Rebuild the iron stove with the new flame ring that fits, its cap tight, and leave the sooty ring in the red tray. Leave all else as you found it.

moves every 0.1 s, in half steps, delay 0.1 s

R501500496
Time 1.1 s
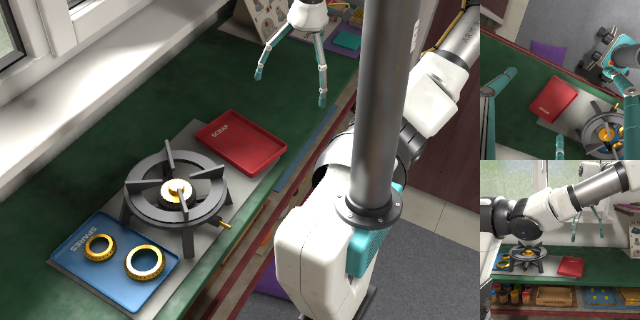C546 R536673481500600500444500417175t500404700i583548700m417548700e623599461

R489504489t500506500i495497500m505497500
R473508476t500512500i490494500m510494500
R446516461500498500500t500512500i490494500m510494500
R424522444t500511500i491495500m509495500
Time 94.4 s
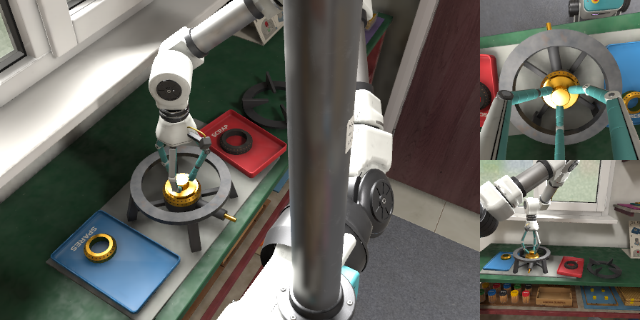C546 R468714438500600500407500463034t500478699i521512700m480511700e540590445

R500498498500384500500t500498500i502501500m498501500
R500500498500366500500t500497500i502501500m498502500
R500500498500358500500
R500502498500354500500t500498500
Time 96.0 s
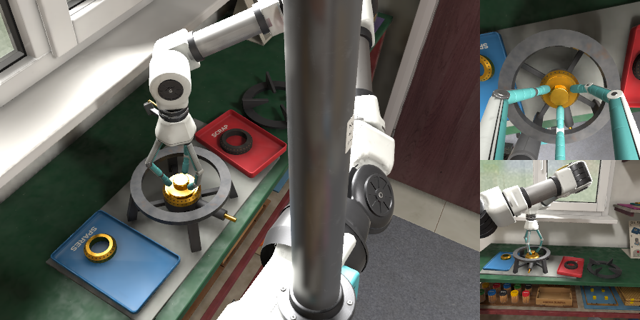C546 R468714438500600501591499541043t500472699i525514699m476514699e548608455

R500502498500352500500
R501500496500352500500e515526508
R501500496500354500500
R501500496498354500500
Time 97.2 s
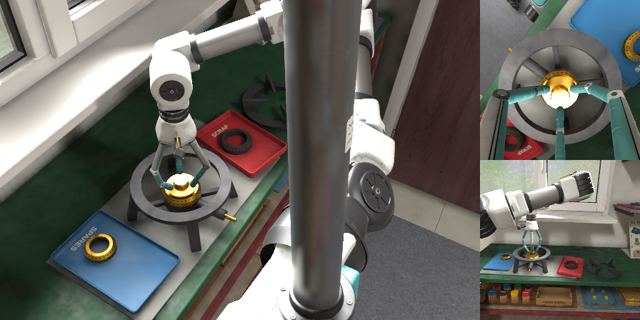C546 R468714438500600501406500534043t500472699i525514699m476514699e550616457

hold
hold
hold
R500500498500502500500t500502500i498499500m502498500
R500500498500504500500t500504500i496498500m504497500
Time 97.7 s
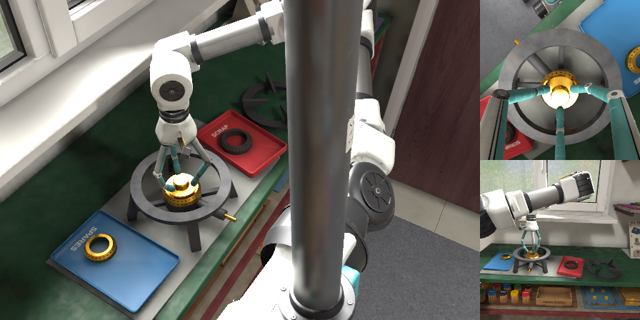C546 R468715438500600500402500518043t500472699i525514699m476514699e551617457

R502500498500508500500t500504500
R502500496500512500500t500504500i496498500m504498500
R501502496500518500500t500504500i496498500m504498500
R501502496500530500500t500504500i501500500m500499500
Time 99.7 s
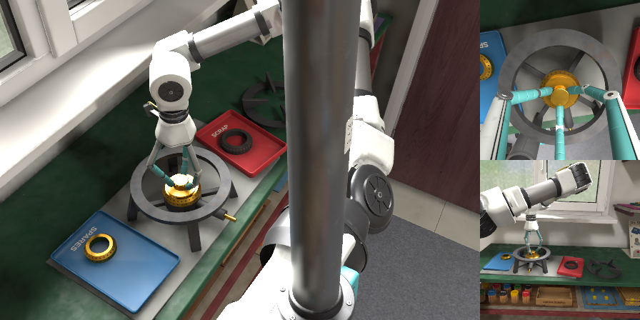C546 R468715438500600500597500523031t500478699i519511699m481510699e548609455

R502500498502642500500
R502500498502642500500e497480492
R502502498500642500500
R502500498500642500500
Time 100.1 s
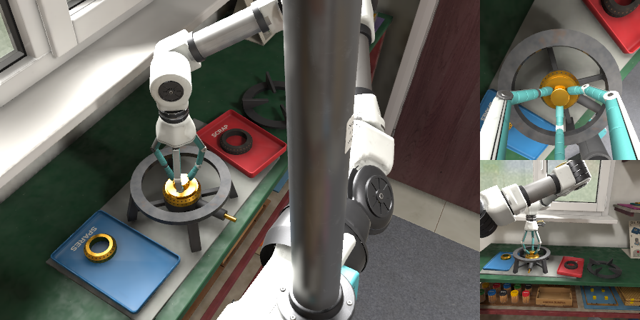C546 R468715438500600500584500446031t500478699i519511699m481510699e547605454

R502500498500642500500e491478489
R502500496500642500500
R502500498502642500500
R502500496502642500500e490472487
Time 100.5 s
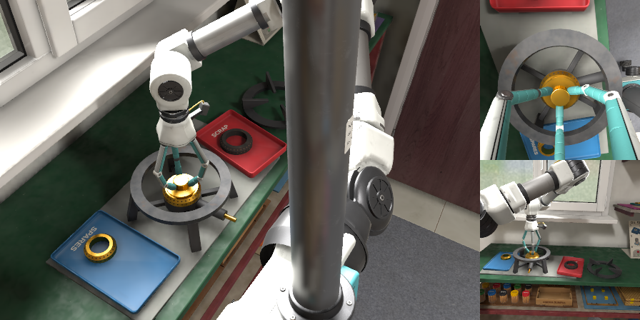C546 R468715438500600500520500402031t500479699i519511699m481511699e546601452

R501500496500642498500
R500502498500642500500
R500500498500642500500
R500500498502634500500e486468480
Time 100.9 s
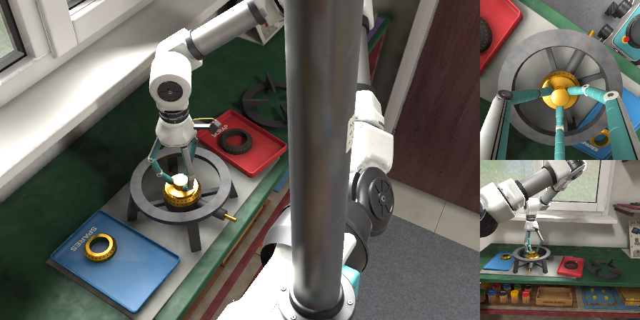C546 R468715438500600500451500413031t500479699i519512699m481511699e543596449

R500500498500598500500
Ri480490493m521487492
R500500498500522500500
hold
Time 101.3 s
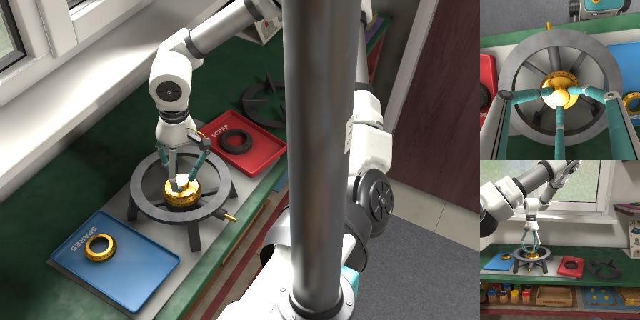C546 R468715438500600500406500465031t500479699i519512699m481511699e540591446

hold
hold
hold
R500500498500494500500t500507498i490495497m511494496
R500498498500484500500t500499500i500500501m500500501
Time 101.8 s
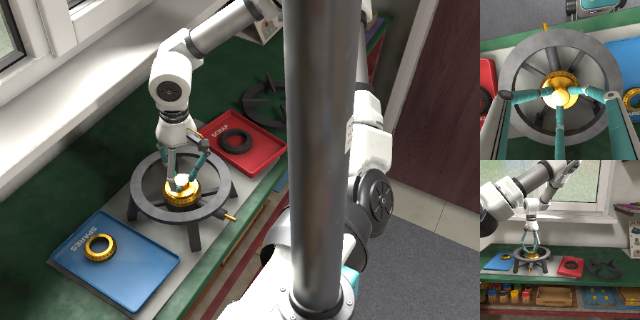C546 R468715438500600500405500468031t500479699i519512699m481511699e540591446

R500498498500456500500i501500500m499500500
R501496496500428500500t500499500i501500500m499501500
R501498496500398500500t500498500i502500499m499502499
R501498496500380500500t500497500m499502500
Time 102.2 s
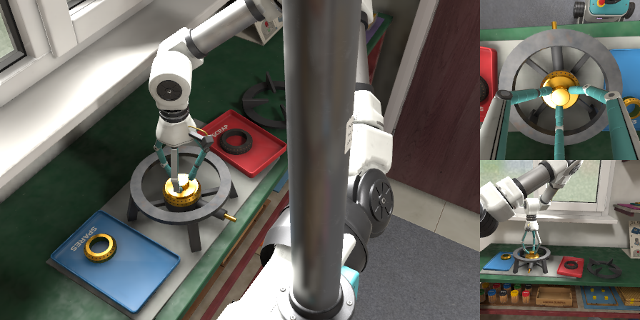C546 R468715438500600500414500449035t500477699i521513700m479511700e541593447

R500500498500370500500t500497500i502501500m498502500
R502502498502366500500i502501500m497502500e522540521
R500502498502364500500t500499500m498501500
R500500498500362500500t500499500
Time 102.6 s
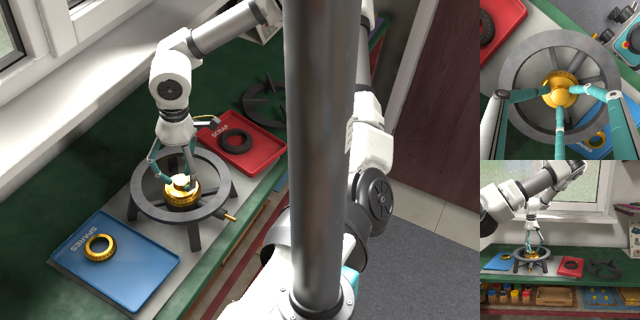C546 R468714438500600500458500409040t500474699i523513699m477513700e544598450

R500500498500362500500
R501500496500364500500e518536514
R501502496500364500500t500499501
R500500498500364500500
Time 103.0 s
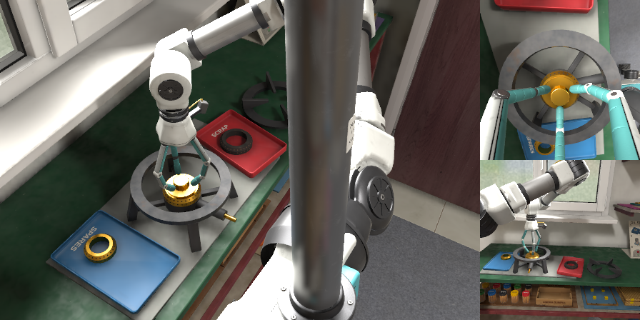C546 R468714438500600500543500410043t500473699i524514699m476514700e546603453

R500500498500362500500
R500500498500362500500
R501500496500362500500e513526510
R501502496500364500500
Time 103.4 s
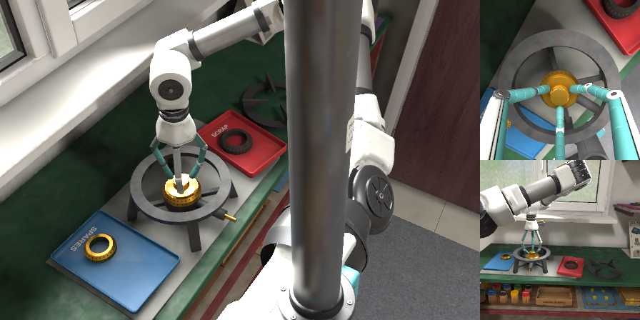C546 R468714438500600500594500466043t500472700i524514699m476514700e548606454

R500502498500364500500
R500500498500364500500
R500500498500362500500e513524508
R500500498500362500500
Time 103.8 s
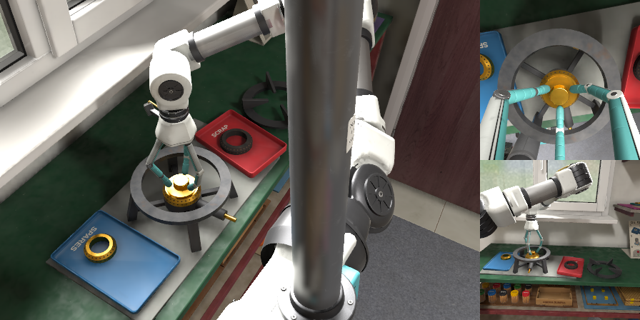C546 R468714438500600500591500541043t500472700i524514699m476514700e548609455

R500500498500362500500
R500502498500364500500
R501500496500364500500e509522505
R501502496500364500500
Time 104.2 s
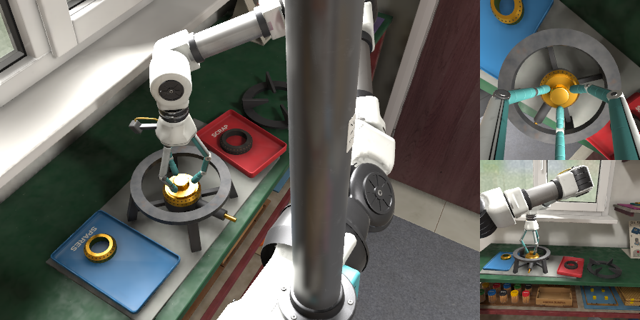C546 R468714438500600501536499593043t500472700i524514699m476514700e549612456

R501500496500362500500
R500500498500362500500
R500500498500362500500
R500504498500364500500e508516503
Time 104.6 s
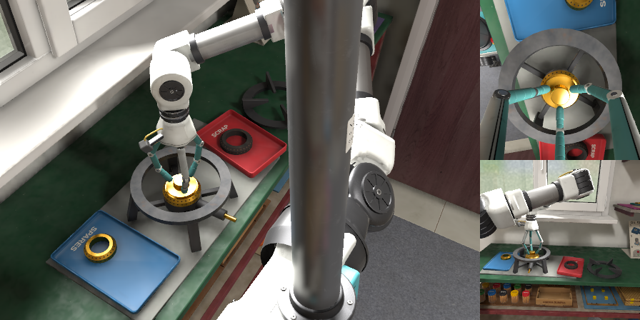C546 R468714438500600501469499595043t500472700i524514699m476514700e550614457

R500504498500364498500
R500504498500370498500
R501502496500406500500e508514503
R501502496500448500500
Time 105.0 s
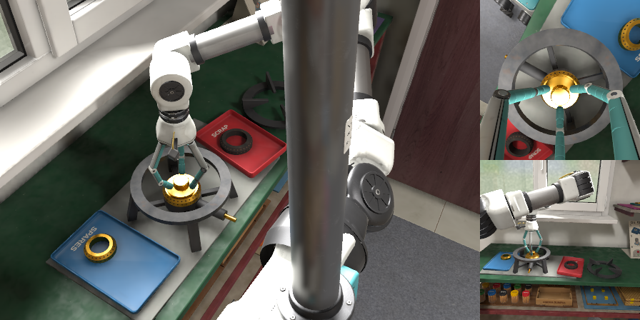C546 R468715438500600501411500546043t500472700i524514699m476514700e550616457

hold
hold
hold
hold
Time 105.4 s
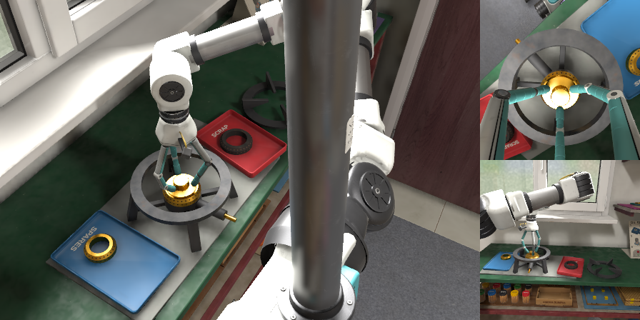C546 R468715438500600500401500516043t500472700i524514699m476514700e550617458

R500502498
R500506498500502500500
R500510498500506500500
R500512498500512500500
R500514498500520500500
